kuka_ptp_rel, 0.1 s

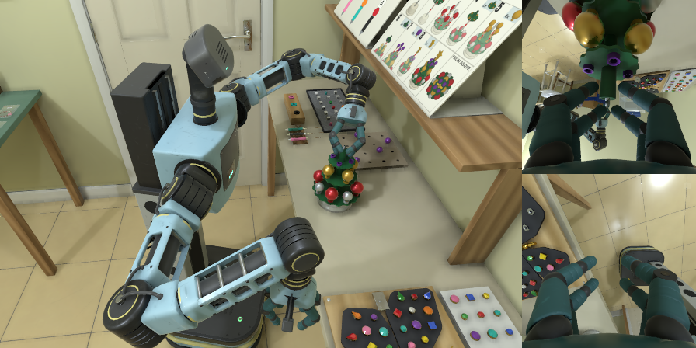R joints 139 96 -113 118 -81 116 26, 337 -421 937, 0 0 -100, -100 1 0, 32, tips 19 -24 131, 19 24 131, -19 23 131, -19 -24 131. L joints 107 52 -89 102 -44 71 43, 439 67 994, -11 -69 -71, 99 -12 -4, 25, tips 18 20 130, 19 -22 131, -19 -11 128, -19 11 128. Torso joints 544. Base. Camera 340 -765 1601, -13 74 -65, 99 17 0

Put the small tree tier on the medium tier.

R: GRIP(31.5)
L: PTP_REL {A1 0.90, A2 -0.01, A3 0.42, A4 -0.43, A5 0.38, A6 0.84, A7 0.95}
L: GRIP(37.9)
L: SET_thumb({thumb_x 0.0, thumb_y -2.3, thumb_z 0.1})
L: SET_index({index_x 0.0, index_y 1.8, index_z 0.0})
L: SET_middle({middle_x 0.0, middle_y -1.7, middle_z 0.3})
